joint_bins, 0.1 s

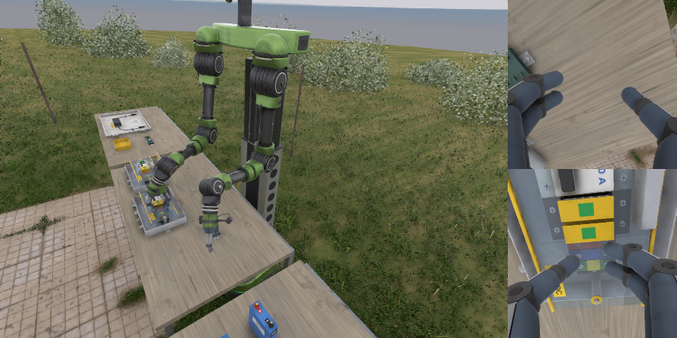R joints -26 5 88 -25 -60 -139, 523 -47 961, 0 0 -100, -99 14 0, 25, tips 0 -22 145, 12 20 146, -12 20 147. L joints 11 -6 108 -24 -70 -141, 463 338 1008, -1 0 -100, 67 74 -1, 61, tips 0 40 146, 12 -38 147, -12 -39 147. Torso joints 836. Base. Camera 814 943 1800, -58 -62 -54, -75 66 4

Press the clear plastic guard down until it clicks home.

128 128 126 129 129 128 50 128 128 128 128 128 128 128 128 128 128 128 128 128 128 128 124 128 128 128 128 128 128 128 128 128 128 128 128 128
